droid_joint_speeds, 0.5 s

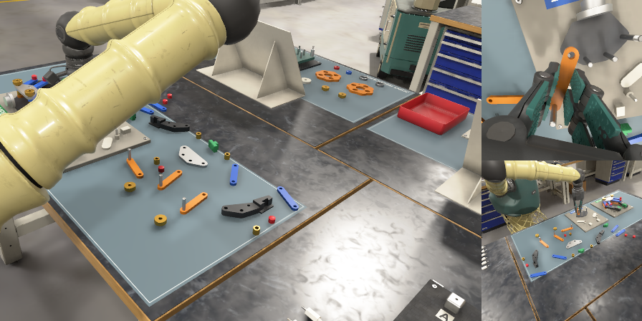R joints 121 32 60 112 -69 -70 -51, 664 -54 103, 0 -1 -100, 86 51 0, 17. Torso joints 561. Base. Camera -188 -677 648, 82 19 -54, 28 -95 9

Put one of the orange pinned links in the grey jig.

[-0.02, 0.01, -0.01, 0.01, -0.02, 0.03, -0.01, 1.00, 0.000, 0.000, 0.000, 0.000]
